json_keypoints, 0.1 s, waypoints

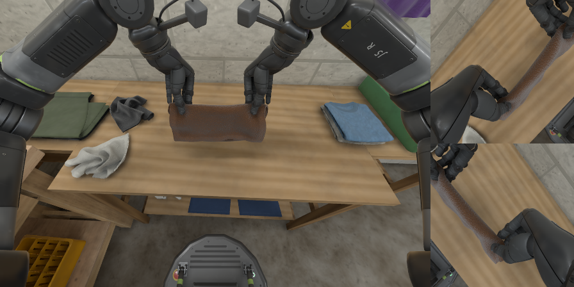R 456 -96 1000, -41 1 -91, 86 34 -38, 1, tips 22 35 125, 22 55 127, 2 48 125, -12 47 121, -28 49 109. L 456 78 1000, -41 0 -91, -86 34 39, 2, tips 16 -34 125, 21 -52 126, 4 -51 126, -12 -47 121, -28 -48 109. Base. Head 0 46. Camera 148 0 1271, 58 0 -81, 0 -100 0
{"right": {"points": [505.4, -97.0, 1109.2, 447.4, -99.9, 1003.7, 465.5, -92.9, 995.7], "thumb": [21.6, 35.4, 124.7], "index": [21.5, 54.9, 127.0], "middle": [2.1, 47.8, 125.1], "ring": [-12.4, 46.8, 121.5], "little": [-28.0, 49.1, 109.2]}, "left": {"points": [505.2, 77.8, 1109.1, 446.7, 82.1, 1003.8, 465.9, 74.5, 995.2], "thumb": [15.7, -34.2, 124.5], "index": [21.4, -52.2, 126.2], "middle": [4.4, -51.0, 126.1], "ring": [-12.4, -46.9, 121.5], "little": [-27.8, -48.4, 109.3]}, "base": [0.0, 0.0, 0.000], "head": [0.001, 0.799]}

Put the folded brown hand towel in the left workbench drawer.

{"right": {"points": [502.3, -97.2, 1111.0, 445.0, -99.9, 1005.1, 462.2, -93.2, 997.5], "thumb": [19.0, 65.0, 111.4], "index": [19.2, 33.3, 117.9], "middle": [4.7, 40.3, 121.2], "ring": [-12.2, 47.0, 122.1], "little": [-27.7, 49.5, 109.0]}, "left": {"points": [502.0, 78.0, 1111.0, 444.8, 81.9, 1005.1, 462.0, 75.1, 997.4], "thumb": [18.0, -64.8, 111.5], "index": [19.4, -31.9, 117.4], "middle": [4.9, -40.8, 120.9], "ring": [-12.4, -46.6, 121.4]}, "base": [-33.8, -6.0, 0.091], "head": [-0.002, 0.798]}
